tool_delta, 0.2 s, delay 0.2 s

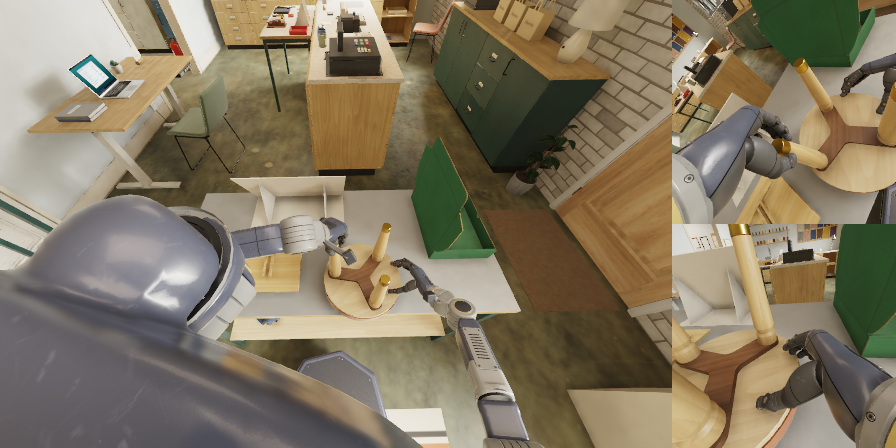R 199 757 304, -68 70 21, 16 -14 98, 86, tips 27 -3 125, 21 98 126, 5 98 125, -13 99 122, -28 99 105. L -6 576 325, -1 100 0, -52 -1 -86, 19, tips 17 -29 124, 23 -63 125, 6 -65 125, -10 -40 65, -21 -39 58. Base. Head 32 54. Camera 829, -1 82 58, 100 1 0

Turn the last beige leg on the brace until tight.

R497497506500499499501t489500500i500499500m499500500r500499500l500500500 L499500500501501575483t500470489i499514495m500517493r500500496l500500496 B500500500
